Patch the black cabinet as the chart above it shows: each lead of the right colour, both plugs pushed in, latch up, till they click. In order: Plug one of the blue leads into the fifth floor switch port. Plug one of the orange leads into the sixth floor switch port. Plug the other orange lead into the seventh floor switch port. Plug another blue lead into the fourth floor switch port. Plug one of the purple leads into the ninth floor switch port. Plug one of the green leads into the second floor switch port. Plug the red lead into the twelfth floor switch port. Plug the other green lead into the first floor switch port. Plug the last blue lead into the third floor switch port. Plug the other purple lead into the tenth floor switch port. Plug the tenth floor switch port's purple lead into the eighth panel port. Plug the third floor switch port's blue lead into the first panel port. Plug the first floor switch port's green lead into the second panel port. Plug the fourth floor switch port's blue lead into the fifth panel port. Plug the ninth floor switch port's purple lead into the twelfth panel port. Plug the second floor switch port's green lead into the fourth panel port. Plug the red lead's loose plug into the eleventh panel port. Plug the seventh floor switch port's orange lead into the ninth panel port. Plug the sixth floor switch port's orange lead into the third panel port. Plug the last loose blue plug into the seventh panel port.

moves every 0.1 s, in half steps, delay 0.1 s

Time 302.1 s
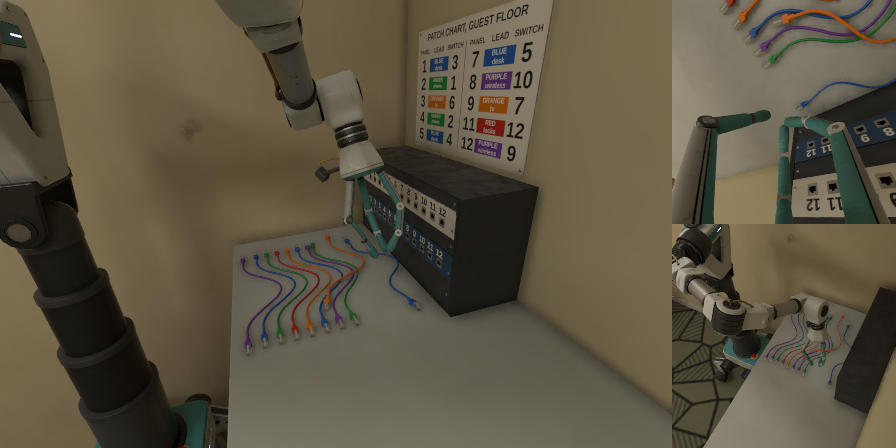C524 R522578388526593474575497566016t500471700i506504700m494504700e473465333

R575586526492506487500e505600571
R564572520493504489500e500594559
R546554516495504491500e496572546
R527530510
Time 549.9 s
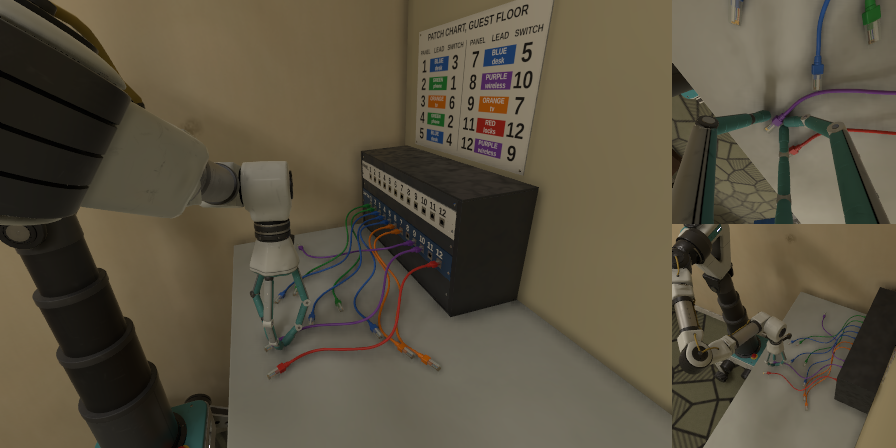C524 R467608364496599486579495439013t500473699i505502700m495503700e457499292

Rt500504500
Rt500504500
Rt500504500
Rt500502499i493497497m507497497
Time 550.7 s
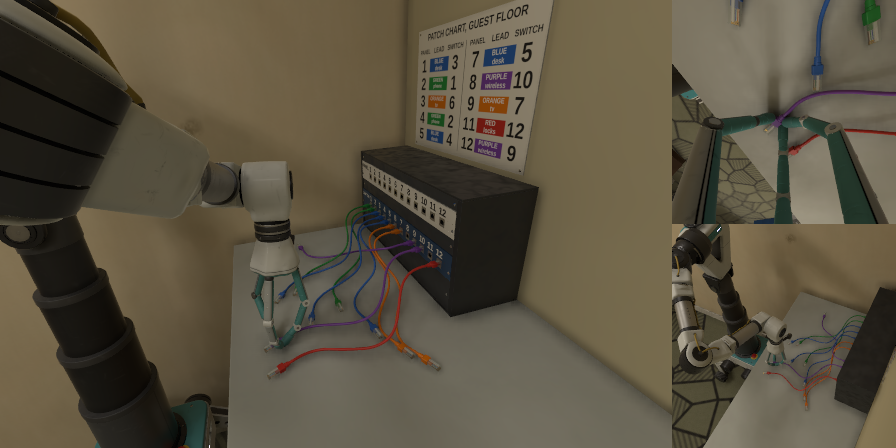C524 R467608364496599486579494439007t500479699i504501699m496501700e456500292

Rt500508498i485493494m515493494
hold
hold
hold
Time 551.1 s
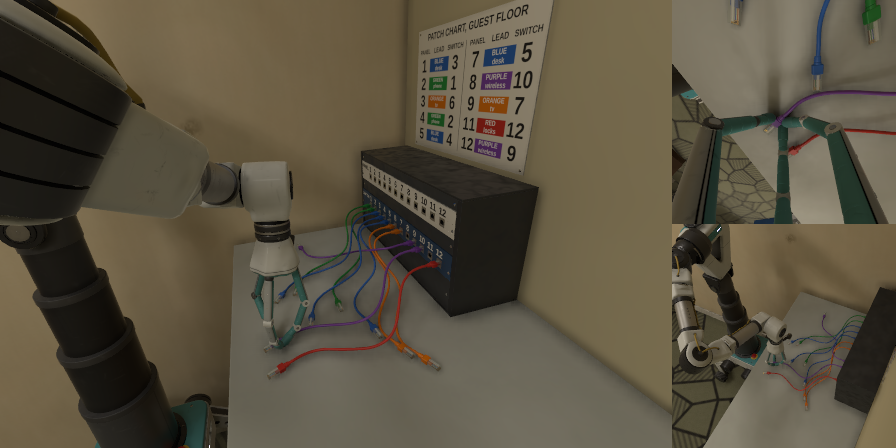C524 R467608364496599486579494439007t500479699i504501700m495501700e456500292

R498494502e501492496
R498486502e501488494
R498466502e500478488
R500450502500498500500e500472486
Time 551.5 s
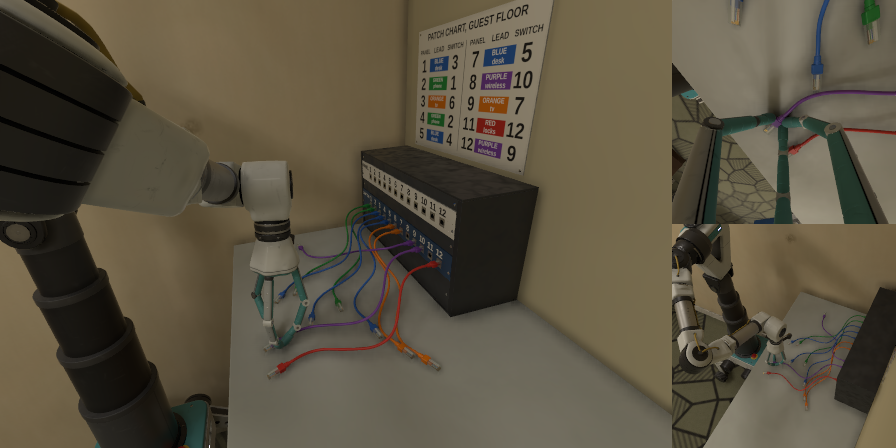C524 R467608364496599486579494439007t500479699i504501700m495501700e457499292

R507444509498488500500
R512448520496476501500
R520458529494466503500
R524468535493458505500
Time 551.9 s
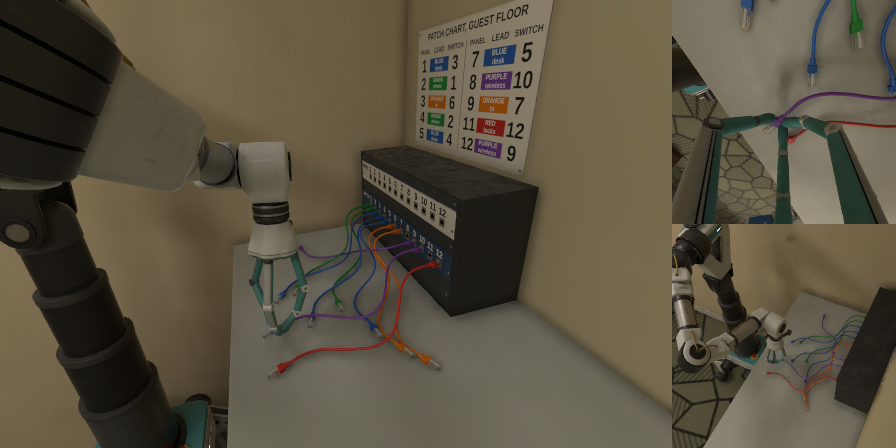C524 R469599365497599485584494445007t500479699i504501700m495501700e459494293

R528474536491454505500
R526476536492454503500
R528476536490454503500
R526476536490454501500e526480550
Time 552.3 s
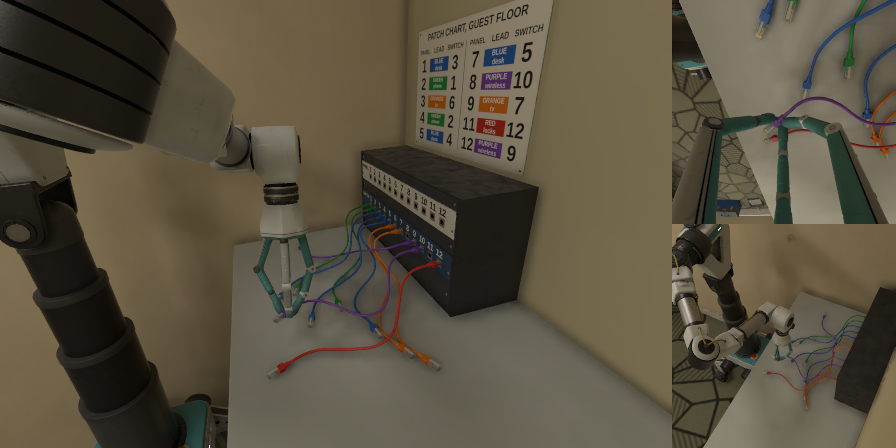C524 R474594371499598479595494469007t500479699i504501700m495501700e464492302

R526476536490452501500
R526476536492452501500
R524476535492454501500
R524476535492454499500
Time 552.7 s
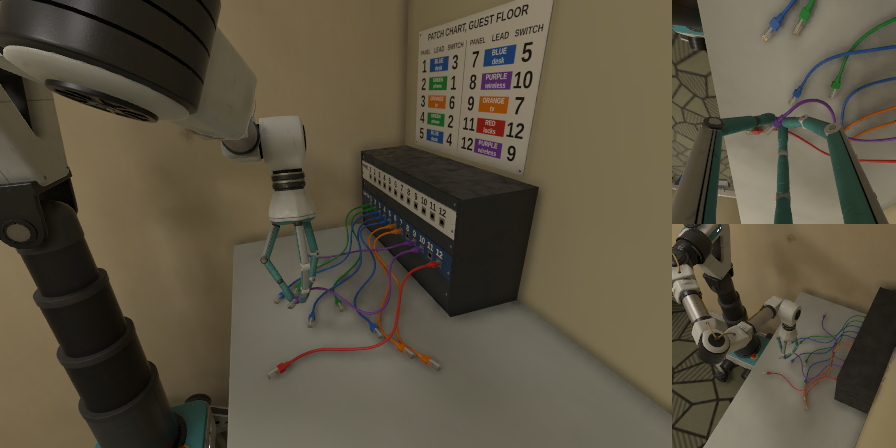C524 R479591376505597474600494497007t500479699i504501700m495501700e468488311

R524476535490454499500
R524476535490452497500
R524476535490454497500e513476538
R524476533492454497500
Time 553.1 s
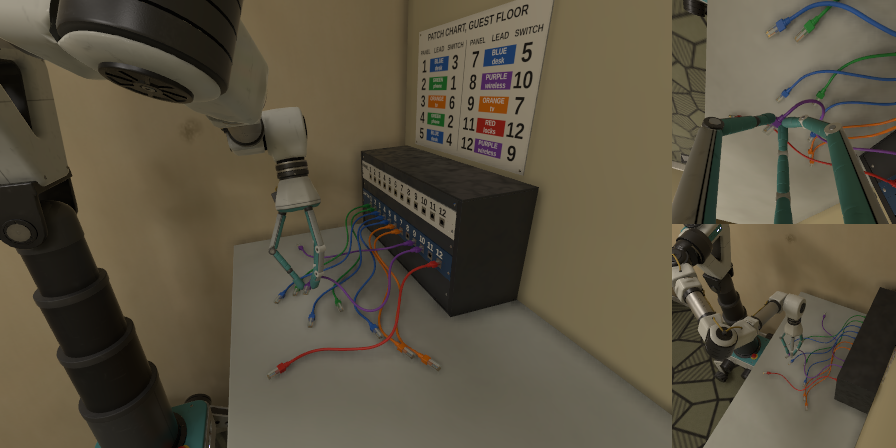C524 R483587381512595472597494522007t500479699i504501700m495501700e470486316

R524476533493454495500
R522476533493452495500
R522476533493452495500
R522476533493454495500
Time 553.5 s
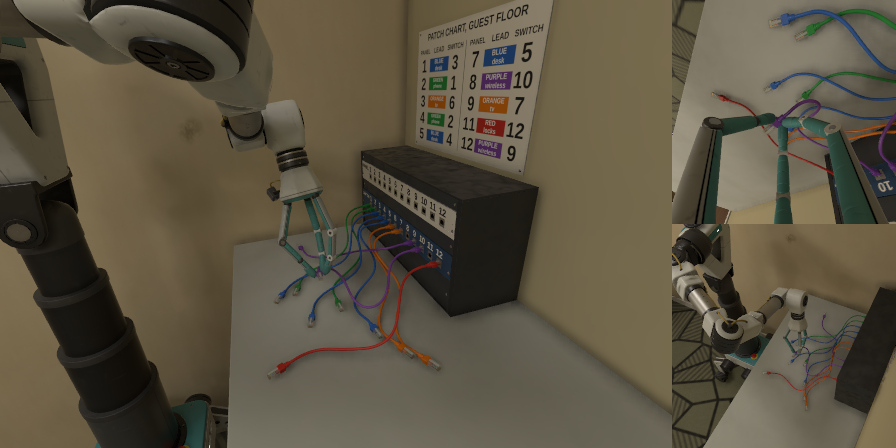C524 R489583388523593472586494551007t500479699i504501700m495501700e472482323

R522478533493454493500
R522478531493454493500
R522476529493454491500e503474508
R522476529495452491500
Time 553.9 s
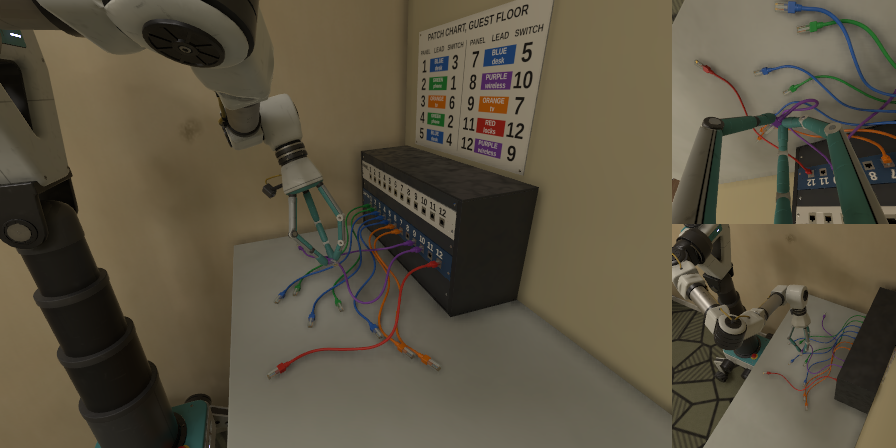C524 R494579393533591476569494572007t500479699i504501700m495501700e472479326

R522476531495452491500
R522476529495454491500
R522478529495454491500
R525478527497454492500
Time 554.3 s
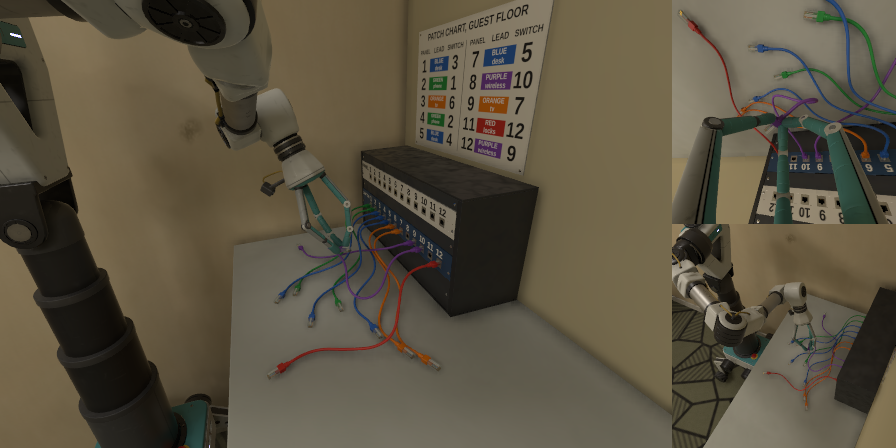C524 R499575399543589484546493589007t500479699i504501700m495501700e473475326

R525478527497452492500
R525476527497452492500
R525476527499452490500e495476475
R525476527499454490500e495476473
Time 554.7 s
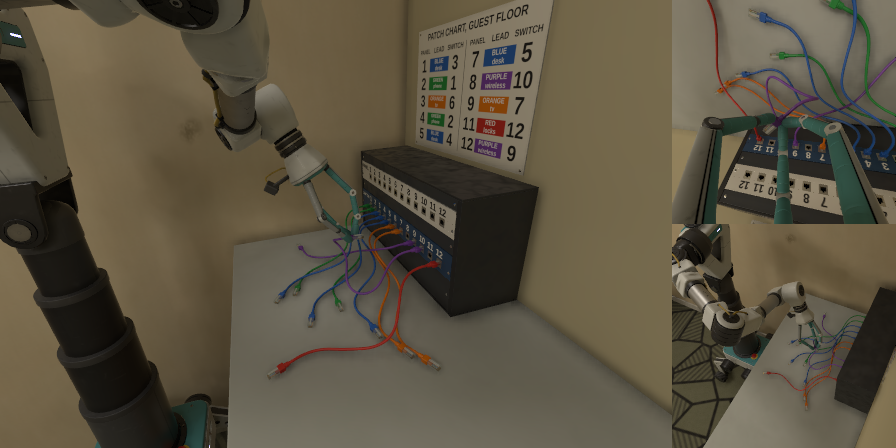C524 R503572403550587494522493597007t500479699i504501700m495501700e472473324

R525478525499454490500e494480471
R525476525501454490500
R525478525501454492500
R527476526503452492500e486504454
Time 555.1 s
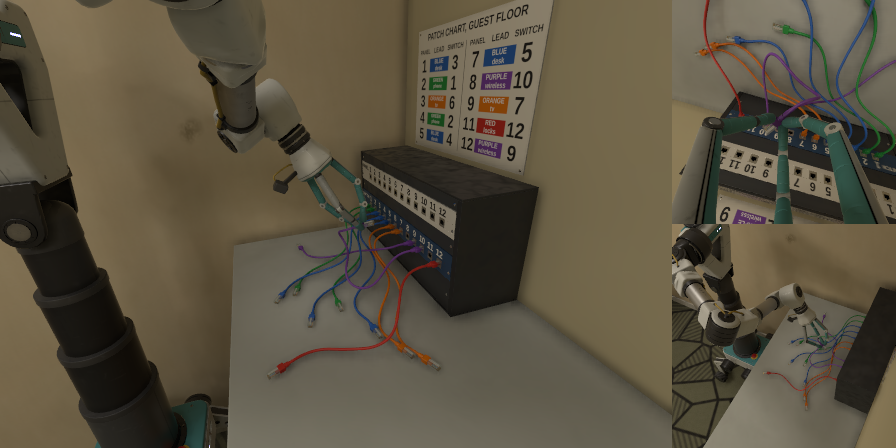C524 R509568410554583511491493599007t500479699i504501700m495501700e471469318

R527476526503452490500e486516450
R529476524503452490500e485516448
R529474524503454490500
R531480526503454490500
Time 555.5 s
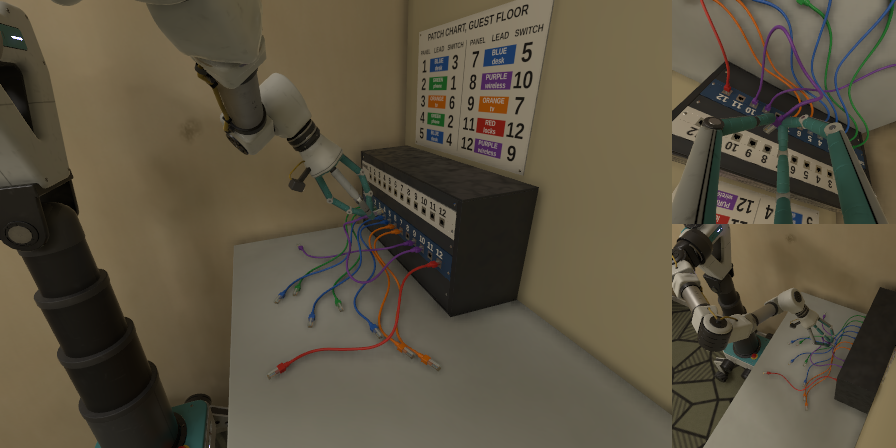C524 R514564415553580527464493593007t500479699i504501700m495501700e469470311

R539488527505458493500
R549496529505462493500
R553506525504474497500
R548514520
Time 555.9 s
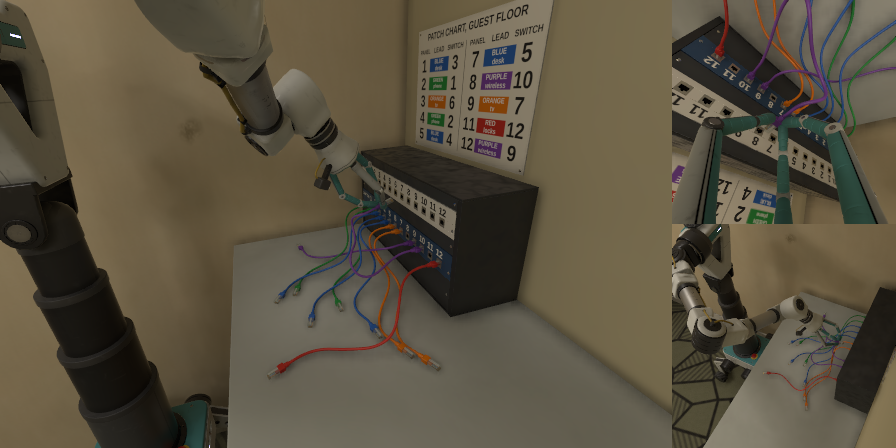C524 R519562420549578540444493583007t500479699i504501700m495501700e468470309

R531512512
hold
R502500502500500498500
hold
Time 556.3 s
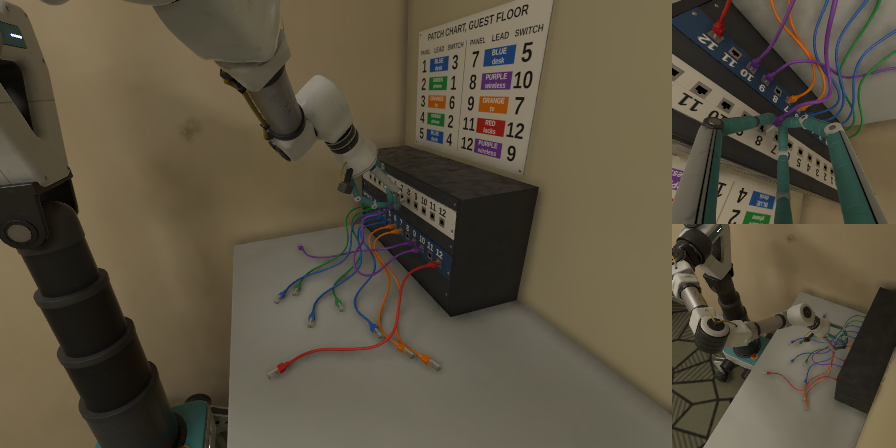C524 R526565422547577543439492579007t500479699i504501700m495501700e469471311

hold
hold
R504498503492490499500
R509500505486480496500e504484515
